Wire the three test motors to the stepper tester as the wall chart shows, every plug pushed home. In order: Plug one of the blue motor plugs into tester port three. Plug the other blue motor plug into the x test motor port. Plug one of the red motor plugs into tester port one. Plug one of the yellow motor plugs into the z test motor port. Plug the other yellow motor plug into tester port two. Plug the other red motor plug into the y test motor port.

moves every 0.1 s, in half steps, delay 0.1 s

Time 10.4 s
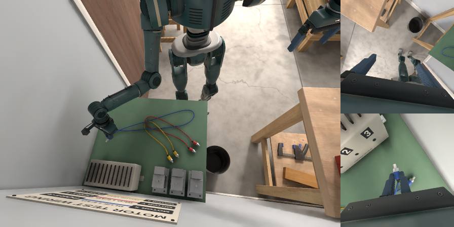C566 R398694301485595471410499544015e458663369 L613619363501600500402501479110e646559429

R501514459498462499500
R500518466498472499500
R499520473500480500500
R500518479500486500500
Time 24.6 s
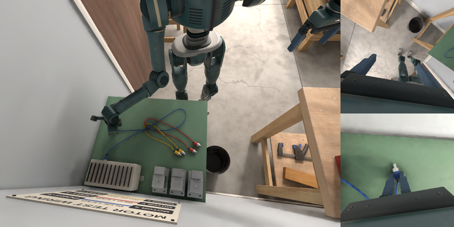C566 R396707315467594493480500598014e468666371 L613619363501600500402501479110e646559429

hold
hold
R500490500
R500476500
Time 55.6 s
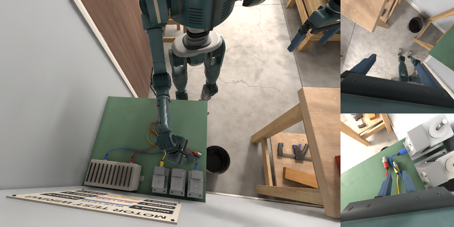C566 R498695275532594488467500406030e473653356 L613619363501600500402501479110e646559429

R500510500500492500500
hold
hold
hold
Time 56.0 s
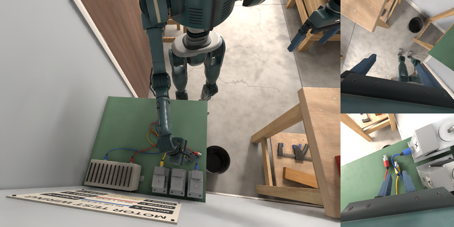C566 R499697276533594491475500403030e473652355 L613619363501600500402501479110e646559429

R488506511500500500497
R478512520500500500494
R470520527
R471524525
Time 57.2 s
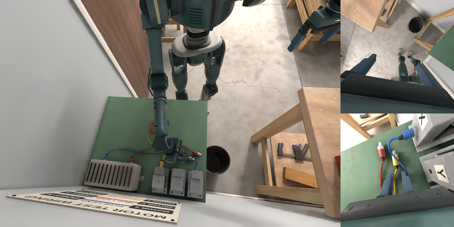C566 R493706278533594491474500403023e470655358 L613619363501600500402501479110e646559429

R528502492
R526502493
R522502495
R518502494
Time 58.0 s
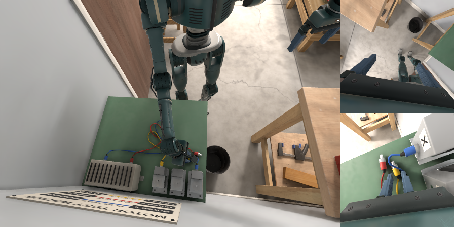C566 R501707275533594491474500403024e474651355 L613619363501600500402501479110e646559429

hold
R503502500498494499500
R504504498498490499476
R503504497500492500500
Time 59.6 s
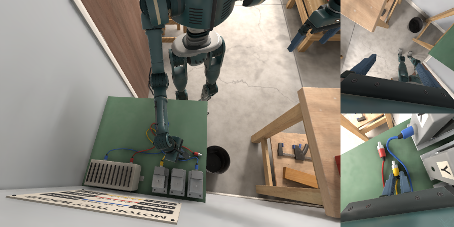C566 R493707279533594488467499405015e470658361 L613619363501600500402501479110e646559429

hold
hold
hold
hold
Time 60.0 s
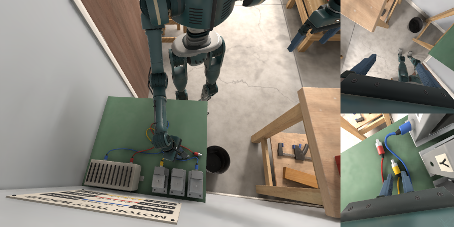C566 R491707279533594488466499406024e469659362 L613619363501600500402501479110e646559429

hold
hold
hold
R503500500500496500500
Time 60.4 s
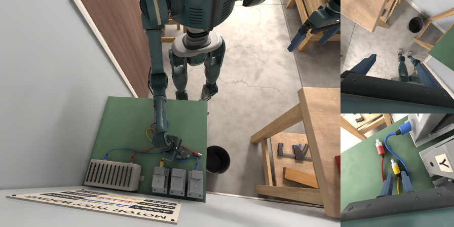C566 R491707279532594488466499406024e469658361 L613619363501600500402501479110e646559429

R507500498500490500500
R512500495500482500500
R515500494500478500500
R514500493500482500500
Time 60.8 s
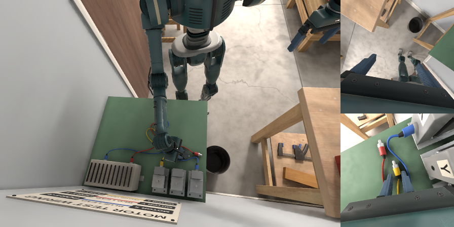C566 R493707279533594490472500404024e470657360 L613619363501600500402501479110e646559429

R508502496500488500500
R504500498
R503500500500498500500
hold
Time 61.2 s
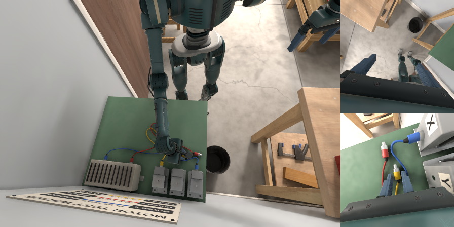C566 R495707278534594493482500402024e470654357 L613619363501600500402501479110e646559429

R500500500500500500476
hold
hold
R500500500
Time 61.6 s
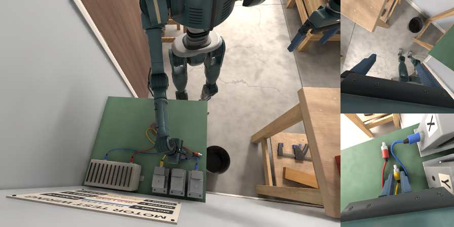C566 R495707278534594493482500402015e470654357 L613619363501600500402501479110e646559429

hold
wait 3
R500490500
R500476500
R494460500500502500500e503502500
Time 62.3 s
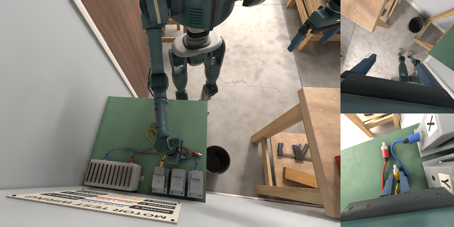C566 R495707278534594493482500402014e470654357 L613619363501600500402501479110e646559429

R486448501501506498500
R465444505501516498500
R441448508502528501500
R416460510502540501500
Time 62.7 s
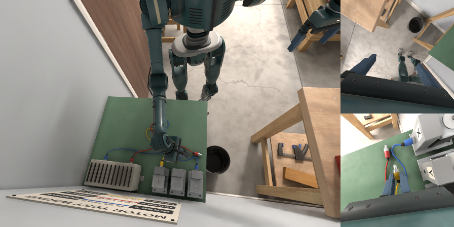C566 R492697278534594491477500403014e469655358 L614619363501600500402500479110e646559429

R397470511502548501500
R385480513502554501500
R379484514502558501500
R378492515502558501500e468516526
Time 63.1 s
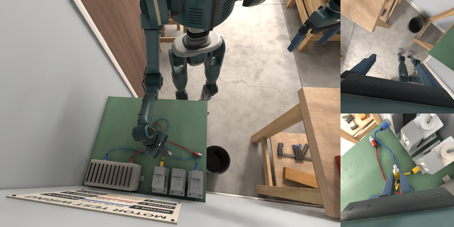C566 R471690281529594481446500416014e461659363 L613619363501600500402501479110e646559429

R378498515502558501500e474512522
R378506515502556501500
R378510515502556501500
R378516515502556501500
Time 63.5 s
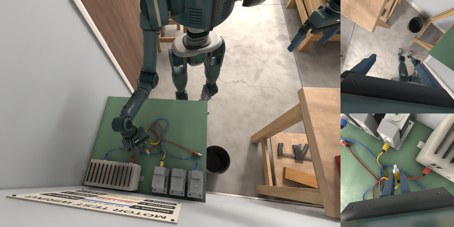C566 R446689284519594472416500445014e455662368 L613619363501600500402500479110e646559429

R383518515500556503500
R399520509500552503500
R419522500502546501500
R445524491500538500500
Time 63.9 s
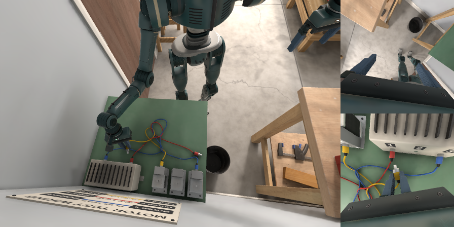C566 R422692287506594467402500482014e449662371 L613619363501600500402501479110e646559429

R469524481500530500500
R485522480502522501500
R494518479500516503500
R499512483499512502500
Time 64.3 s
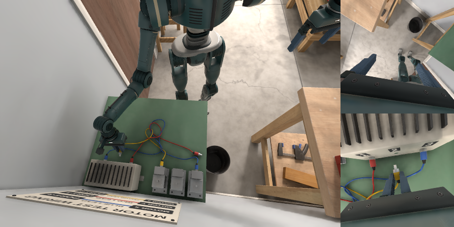C566 R414697284499595468400500505014e448660368 L613619363501600500402501479110e646559429

R499508489500508500500
R500504494
hold
hold
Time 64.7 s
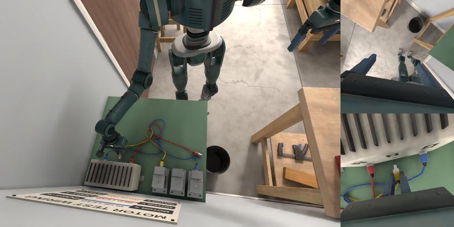C566 R413699281496595468401500511014e449659366 L613619363501600500402501479110e646559429

hold
hold
hold
R496500492
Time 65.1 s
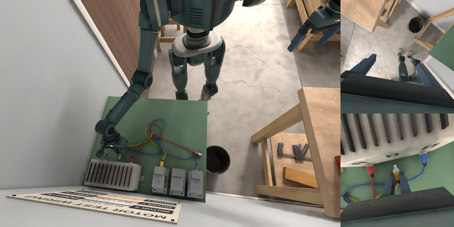C566 R413699281496595468401500511014e449659366 L613619363501600500402501479110e646559429

R493500484
R491498479
R494498482
R497500485
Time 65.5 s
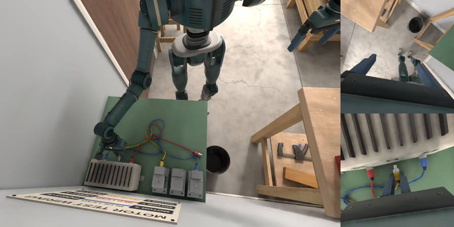C566 R412699279496595468401500511014e448656364 L613619363501600500402501479110e646559429

R497500487
R499500486
R497498482
R497496479
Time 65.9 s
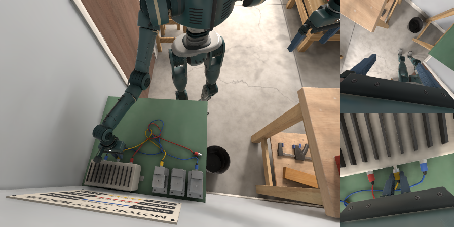C566 R412699276496595468401500511014e447653361 L613619363501600500402501479110e646559429

R496496476
R496500476
R497504479494500500500
R497502482
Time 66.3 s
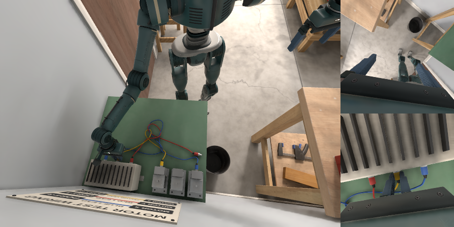C566 R412699274497595470401500511014e446650358 L614619363501600500402500479110e646559429

hold
R498500493
R500500503
R500500506
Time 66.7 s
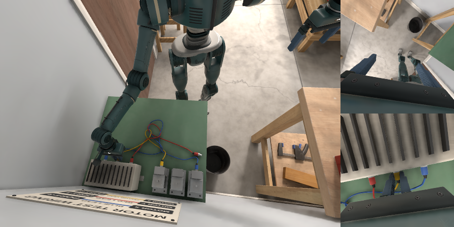C566 R412699274497595470401500511014e446650358 L614619363501600500402500479110e646559429

hold
hold
hold
R500500494
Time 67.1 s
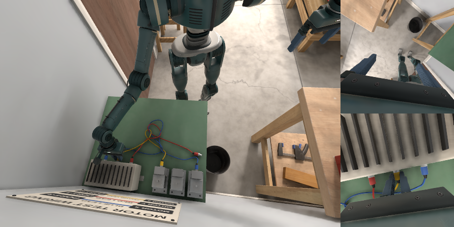C566 R412699274496594467401500511014e447652360 L613619362501600500402501479110e646559429

R499500486
hold
hold
R498500493
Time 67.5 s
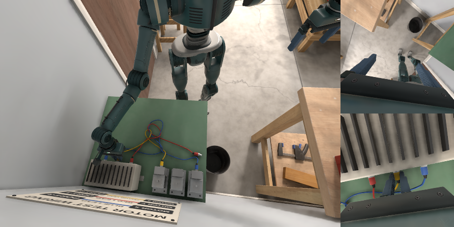C566 R412699274497595469401500511014e446650359 L614619363501600500402500479110e646559429

R500500497496500502516
R500500500
hold
R500502500
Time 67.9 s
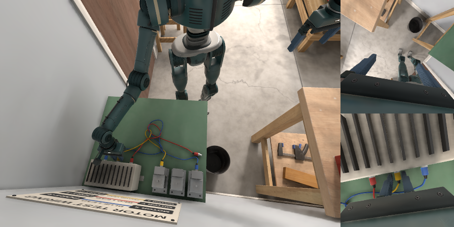C566 R412699274496595468401500511024e446652359 L613619363501600500402501479110e646559429

R500500500
R500492503
R502480507
R508464509500498500500
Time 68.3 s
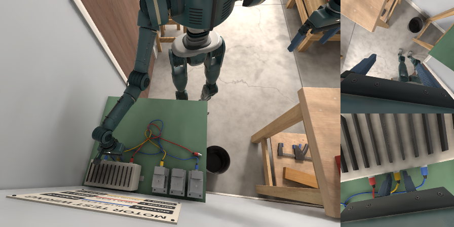C566 R412699274496595468401500511030e447652360 L613619362501600500402501479110e646559429

R517454514500494500500
R537452515500486500500e519514505
R559456513501478498500
R587464508501468498500
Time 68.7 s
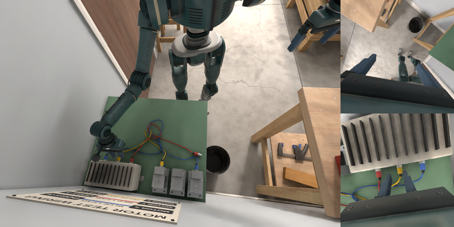C566 R414691276497594467400499508030e448654361 L613619363501600500402501479110e646559429

R604476504500460500500
R617486504498456499500
R620488504498454499500
R620490504500452500500
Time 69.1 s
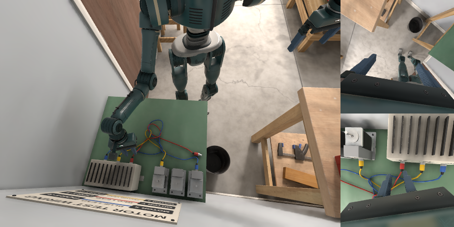C566 R433685278505594467401499483030e455658363 L613619363501600500402501479110e646559429

R620494504501452498500
R620500504500454497500
R621504505498454499500
R618510505498454499500e544502498
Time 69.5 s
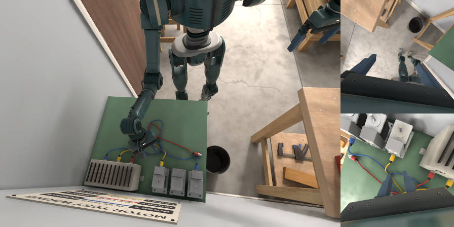C566 R458683279516594471413500451030e463660363 L613619363501600500402501479110e646559429

R618516505498452499500
R618518505500452497500
R614520507501454498500
R606526508500454500500
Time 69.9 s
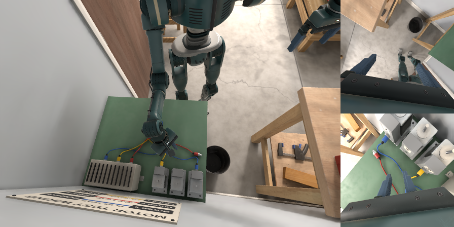C566 R486686280526594478437500422030e471660363 L613619363501600500402501479110e646559429

R591530506498454499500
R566534506500458497500
R541534503500464497500
R519530503498474499500
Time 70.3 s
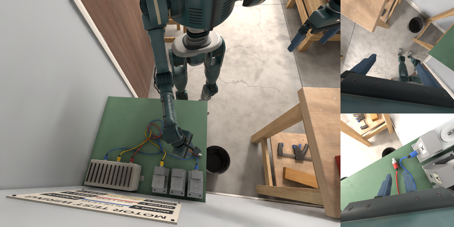C566 R505692281532594488466500406030e477657360 L613619363501600500402501479110e646559429

R507522501498482499500
R502512501
hold
hold
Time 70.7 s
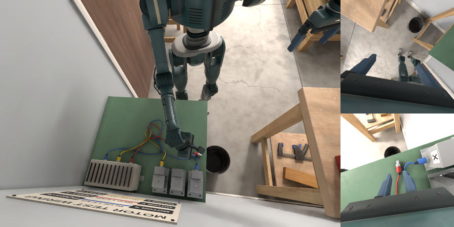C566 R508697281534594493480500402030e477656359 L613619363501600500402501479110e646559429

hold
R504512495500502500496
R509526492500506500492
R512538492502508501500
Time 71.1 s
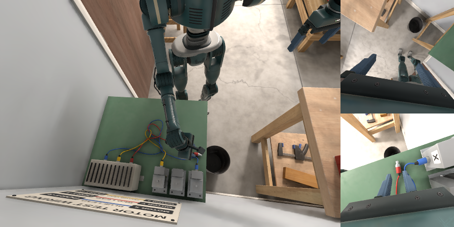C566 R508699281534594492479500402026e477656359 L613619363501600500402501479110e646559429

R511542493
R507534495499504502500
R503522500
R500510500
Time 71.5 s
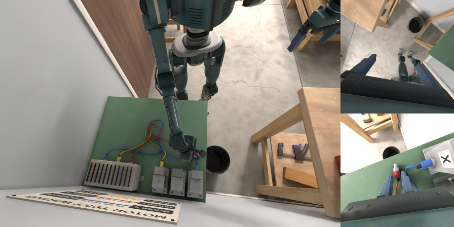C566 R510706280533594491475500403022e479655359 L613619363501600500402501479110e646559429

hold
hold
R500500500500500500478
hold
R500500500
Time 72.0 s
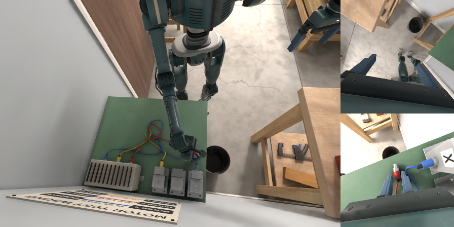C566 R510707280533594491475500403022e479656359 L613619363501600500402501479110e646559429

hold
hold
hold
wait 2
R500490500
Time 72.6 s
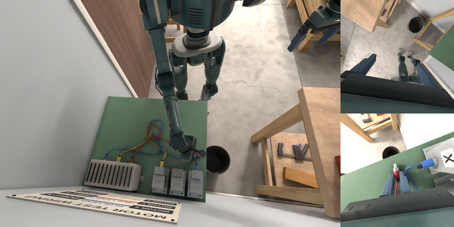C566 R510707280533594491475500403014e479656359 L613619363501600500402501479110e646559429

R500478500
R497462500500506500500
R494454498500514500500
R485454496500530500500
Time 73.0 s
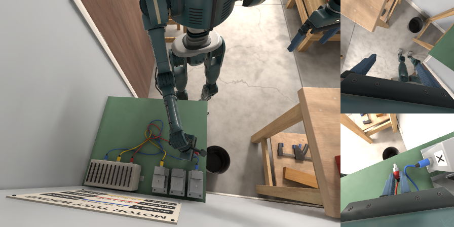C566 R510701280533594490472500404014e479656359 L613619363501600500402501479110e646559429

R477462496501546498500e509516518
R468478494501562498500
R464492496502572501500
R458498494502578501500
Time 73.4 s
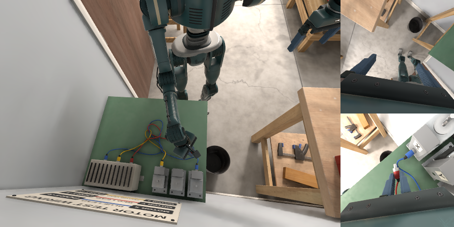C566 R504695279528594479439500420014e480659363 L613619363501600500402501479110e646559429

R457500495500580500500
R457502495500580500500
R460502495499576502500
R466506490500568500500
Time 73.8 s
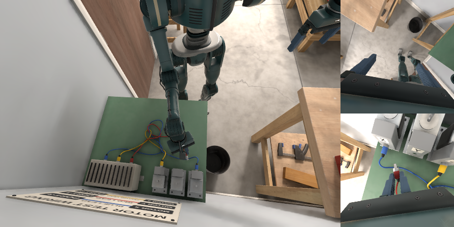C566 R496695278512594467406500466014e483663368 L613619363501600500402501479110e646559429

R475512487500558500500
R483516483502544501500
R490516484500532500500
R496512486500520500500
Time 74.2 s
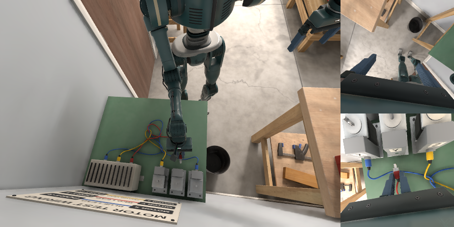C566 R491697275499594465400500503014e486662368 L613619363501600500402501479110e646559429

R499510492500512500500
R500504494
hold
hold
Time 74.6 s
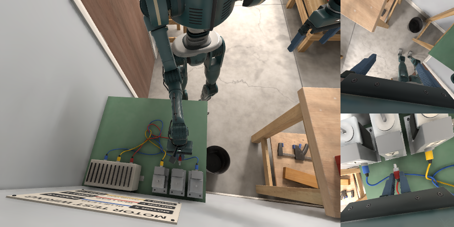C566 R490699273496594466401500511014e487660366 L613619363501600500402501479110e646559429

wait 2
R496500492
R493500484
R491498479
R495498481
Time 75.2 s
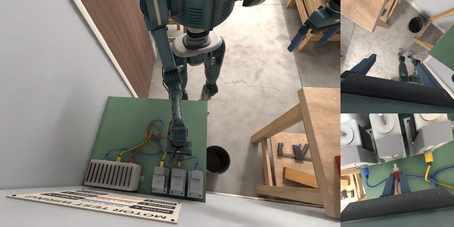C566 R490699272496594466401500511014e487659365 L613619363501600500402501479110e646559429

R497500485
R497500487
R497500485
R497498482499500502500
